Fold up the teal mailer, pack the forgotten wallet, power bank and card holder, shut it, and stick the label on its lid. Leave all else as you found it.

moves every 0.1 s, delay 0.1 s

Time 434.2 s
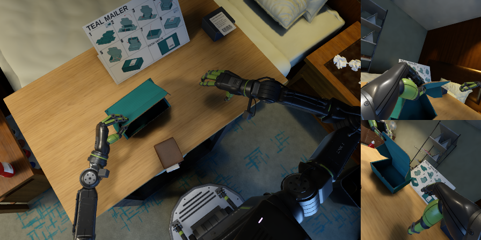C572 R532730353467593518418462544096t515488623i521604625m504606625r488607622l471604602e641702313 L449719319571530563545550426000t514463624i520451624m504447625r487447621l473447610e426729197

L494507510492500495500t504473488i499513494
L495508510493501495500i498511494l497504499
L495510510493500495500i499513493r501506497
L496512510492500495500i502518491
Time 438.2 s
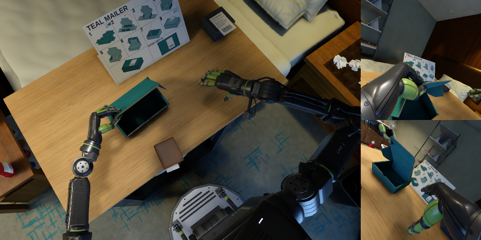C572 R532730353467593518418462544096t515488623i521604625m504606625r488607622l471604602e641702313 L443720327574531560550535421000t516462624i520450624m504447624r488445622l475445611e423721205

hold
hold
hold
hold
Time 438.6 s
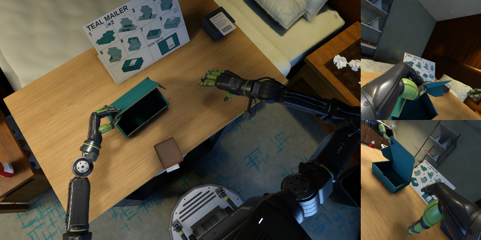C572 R532730353467593518418462544096t515488623i521604625m504606625r488607622l471604602e641702313 L443720327574531560550535421000t516462624i520450624m504447624r488446621l475445611e423721205

hold
hold
hold
hold
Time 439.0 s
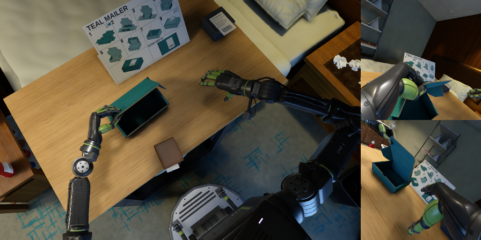C572 R532730353467593518418462544096t515488623i521604625m504606625r488607622l471604602e641702313 L443720327574531560550535421000t516462624i520450624m504447624r488446621l475445611e423721205

hold
hold
hold
hold
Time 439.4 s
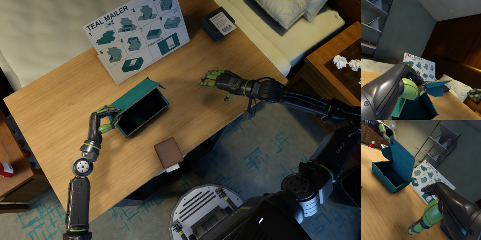C572 R532730353467593518418462544096t515488623i521604625m504606625r488607622l471604602e641702313 L443720327574531560550535421000t516462624i520450624m504447624r488446621l475445610e423721205

hold
hold
hold
Lt500473487r500505498l493504499
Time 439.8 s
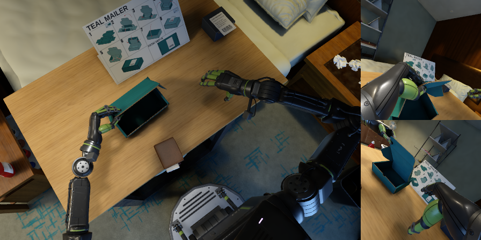C572 R532730353467593518418462544096t515488623i521604625m504606625r488607622l471604602e641702313 L443720327574531560550535421000t516462624i520450624m504447624r488446621l475445610e423721205

hold
Rt500516502i500489501m500489500r500489500l501492504 L503508501
Rt500518502i500488501m500488500r500488500l501491505 L499505503
Rt500516501i500488500m500488500r499489500l501492504 L496502505
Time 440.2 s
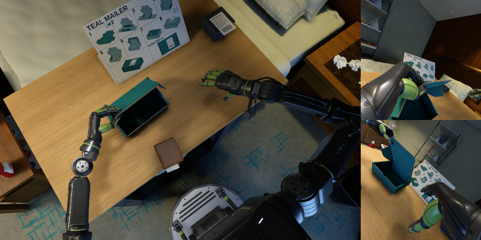C572 R532730353467593518418462544089t515496624i521598626m504600625r488601622l472600605e641702313 L442720328574531560549535420000t516462624i520450624m504447624r487446621l475446610e423721205

Rt500511500i500491499m500488500r499489500l500492503 L494500507
Rt500512500i500490500m500488500r500489500l500489503 L493499507
Rt500513500i500488500m500488500r500489500l500490502 L492497508t501474488i500517492m500502499l501502499
Rt500512500i500488500m500488500r500488500l500486500 L491498509
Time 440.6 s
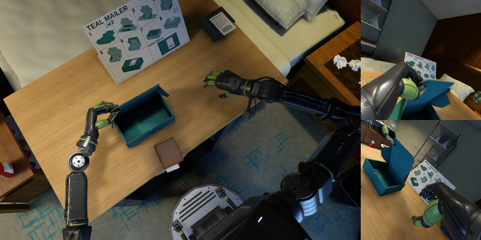C572 R532730353467593517418462544057t515513625i521585625m504585625r487586622l472587609e641702313 L439720331575531559549533420000t516460623i520448625m504447624r488448620l469448610e424721209

Rt500509500i500488500m500488500r500488500l500489500 L492500510
R491501497497501499500t500499500i500499500m500499500r500492500l500494500 L491502510t500476489i500519491
R471506492491504497500t500510498i500494499m500497499r500493500l500495500 L491503510
R455510488487506495500t500501500i500498500m500499500 L491503510l499501500
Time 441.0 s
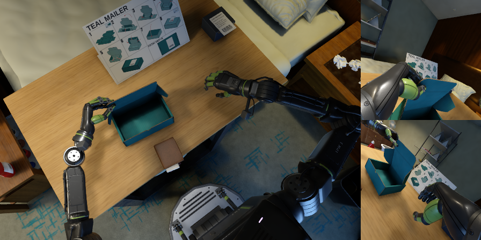C572 R530730352468594515419465546039t515521625i521574625m504575625r487574622l472576609e639704314 L435721336575531559549533419000t516460623i520448625m504447624r488448620l472449609e426721214

R450511487485506494500t501513497i500491499m500494499 L490503510
R450511486485506494500t500498500i500498500m500497500 L492503507
R452511487486507495500t500505499i500497500e440512520 L496503502
R451513488486507495500t501512497i500494498m500497499 Lt498477489l501500500
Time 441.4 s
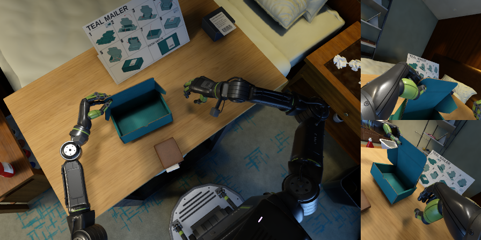C572 R509736346476597496421484560026t516528623i521568625m504571625r487570622l472572609e615716326 L432721340575531559549533419000t517459623i520447625m504447624r488448620l471450609e428722220

R451514490486506495500t500499500i501500500m500500501
R451515492485506495500t499493502i500503501m500499501
R452517494485507494500m500500501
R453518495487506495500
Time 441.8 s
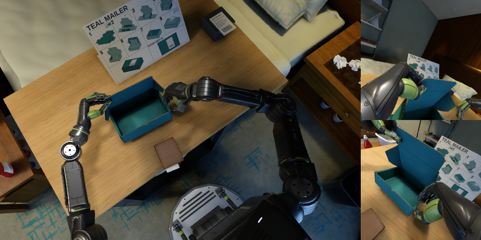C572 R488742342483595476427504568027t515528624i521568625m504570626r487570622l472572609e590719331 L432721340575531559549533420000t517459623i520447625m504447624r488449620l472449609e428722220

R452519495491504497500t500498500
R462515497495503499500
R481507498 Lt497478490i499520490m500502500r500501500
hold
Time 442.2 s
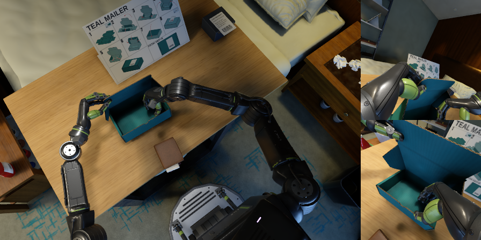C572 R470750340486592464432517571030t515524624i521569626m504570625r487570622l472572609e568721328 L432721340575531559550533420000t517460623i520447625m504447624r488449620l472449609e428722220

hold
hold
R500500500500500500500
R500500499 Li498518491m500501499
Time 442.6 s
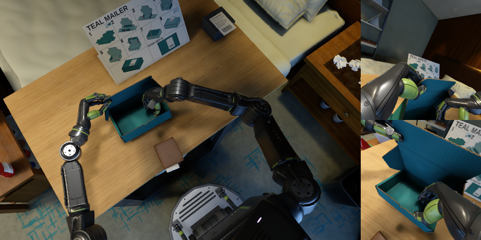C572 R470750341485592465432516571030t515524624i521569626m504570625r487570622l472572609e568721328 L432721340575531559550533420000t517460623i521448625m504447625r487449620l472449609e428722220

R498498491500503500500 Lt496479490
R495497483500506500500 Lt496480491i498517492
R495503481500507500500 Lr500501500
R498511485500507500500 Lt495481491i498516492m500501500
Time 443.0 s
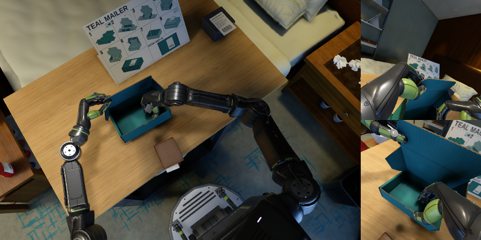C572 R468749336483592466436516575030t515524624i521569626m504570625r487570622l472572609e567721328 L432721340575531559550533420000t517460623i522448625m504447625r487449620l472449609e428722220

R501518490500507500500 Lt495481492i497516493m500501500
R503520494500507500500
R503514497
Li496514494m500500499l501501499
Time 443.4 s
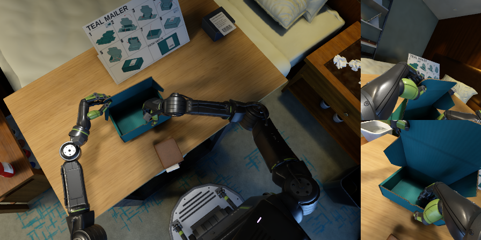C572 R468757332480592468444516581030t515524624i521569626m504570625r487570622l472572609e567726326 L432722340575531559550533420000t517461624i524449625m504447625r487448621l472449609e428722220

Li496512494
Rt500505500i500494500m500495500r500495500l500495500
Rr500494500 Lt496481492i497515493
Ri500494500m500495500r500494500l500495500
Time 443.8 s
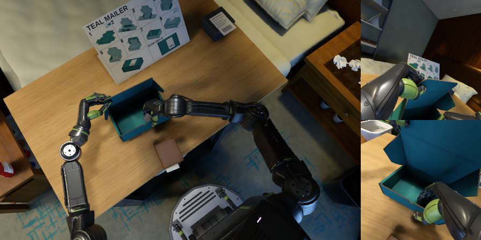C572 R468758332480592468444516581026t515526624i521566626m504567626r487568622l472570609e567727326 L432722340575531559549533420000t516461624i524449625m504447624r487448621l472449609e428722220

Rt500504500i500494500m500494500r500494500l500495500
Rt500504500i500494500m500495500r500494500l500495500 Lt498481492i502521490m500502500r501503499
R500499500t500504500i500494500m500494500r500494500l500495500
Rt500504500i500493500m500494500r500494500l500495500
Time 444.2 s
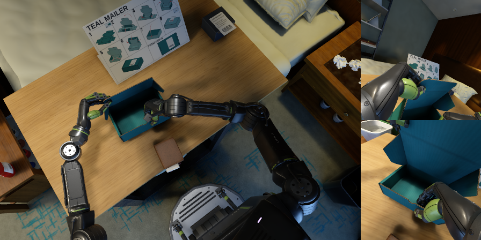C572 R469758332480592468444516581013t515532624i521559626m504560626r487560622l472563609e567727326 L432721340575531559549533420000t514461624i519449625m504447625r487448621l472449609e428722220

Rt500504500i500493500m500494500r500494500l500495500 Lt498480492i499518492r500502499l501500500
Rt500504500i500494499m500494499r500494500l500495500
Rt500505500m500495499l500494500
Rt501505498i500496498m500499499r500493499l500491500 Lt498479491i497515493m500500501
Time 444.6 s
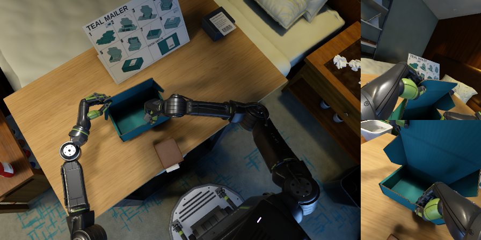C572 R468757332480592468444516581003t515535625i521552626m504553625r487553622l472557609e567727326 L432722340575531559549533420000t516462624i523450625m504447625r487448621l473449609e428722220

R503501498t502514495i500491497m500498499 L505501495501499501500
R506503495500499500500t503523490i499487494m500496497e505500501 L509501489502498502500
R507503493500498500500t502523490i499485494r501496498 L511500486503498502500t497479491i496513493m501505496l499500500
R508502493500498500500t502523490i498484493m501495498r501495498 L511500485503498503500
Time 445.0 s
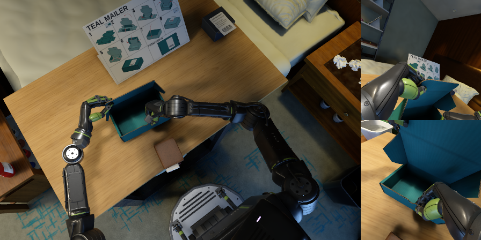C572 R470759331480593468443516581000t516538624i521551625m504551624r487549622l472549609e568727326 L433722337573531561550535421000t516462624i525450625m504447626r487448621l473449609e427723217

R507503493500498500500 L511500486503499503500
R507503493m500497499 L511500487503499502500i493512495m500503499
R507504494500498500500t502524490 L511500487504498502500
R507504494 L511500486504498503500i494514494l501501500
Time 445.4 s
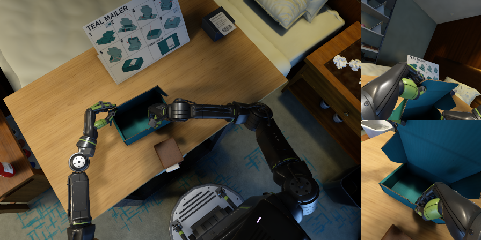C572 R472761328481593467441516579000t516537624i522550625m504550624r487548622l472549609e571728326 L437722331570531564551540424000t515461624i523449625m504448624r487448621l472449609e426725209

R507503494500498500500 L511502487503498503500t500480492i498519491l502501500
R507503494500498500500 L511502487503498502500t502480492i500520490
R507504494499498500500 L511502487502499502500
R507505494499498500500 L511502488502499502500i498518491
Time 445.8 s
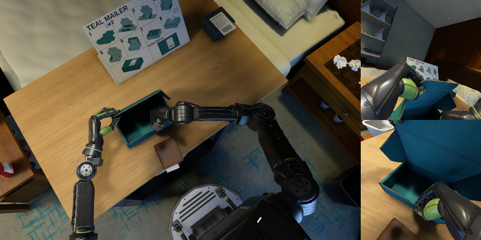C572 R475762326482593467439515578000t516537624i522550625m504550624r487548622l472549609e574730326 L441723326567530568552546428000t514462624i521450625m504448625r487448621l473449609e426729203

R506507496r502495498 L508502492
R504510498 L504503497500500501500
Lt501479491i497516492m500502499l499502499
hold
